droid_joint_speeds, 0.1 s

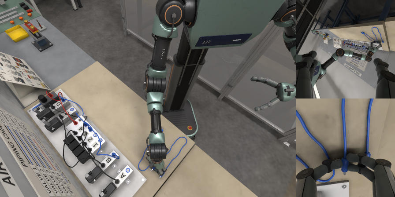R joints 17 10 64 11 -73 -45, 538 -324 830, 15 0 -99, 75 65 11, 7, tips 0 -14 128, 12 10 130, -12 10 130. L joints -14 50 115 -63 86 27, 303 188 1131, -23 -91 -34, 93 -10 -36, 126, tips 0 75 145, 12 -74 147, -12 -74 147. Torso joints 878. Base. Camera 653 -400 1780, -50 8 -86, 12 99 2

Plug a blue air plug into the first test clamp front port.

[-0.53, 0.18, 0.64, 0.28, 0.57, 0.46, 1.00, 0.000, 0.000, 0.000, 0.000, 0.000, 0.000, 0.000, 0.000, 0.000, 0.01, -0.01, -0.01, -0.01, 0.01, 0.00, 0.00, 0.000, 0.000, 0.000, 0.000, 0.000, 0.000, 0.000, 0.000, 0.000, 0.000, 0.000, 0.000, 0.00]
